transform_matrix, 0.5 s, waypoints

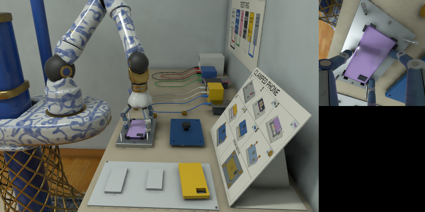R 375 -54 34, 1 0 -100, 100 -1 1, 98, tips 0 -60 147, 48 28 147, -48 28 147. Base. Camera 500 -982 505, -5 92 -38, 100 5 -1
matrix: 0.006 1.000 0.009 0.375 1.000 -0.006 0.002 -0.054 0.002 0.009 -1.000 0.034; gripper: 0.098; thumb: 0.000 -0.060 0.147; index: 0.048 0.028 0.147; middle: -0.048 0.028 0.147
base: 0.000 0.000 0.000

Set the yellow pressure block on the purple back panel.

matrix: -0.002 1.000 0.004 0.377 1.000 0.002 0.008 -0.055 0.008 0.004 -1.000 0.054; gripper: 0.110; thumb: 0.000 -0.063 0.147; index: 0.055 0.032 0.147; middle: -0.055 0.032 0.147
base: 0.000 0.000 -0.001
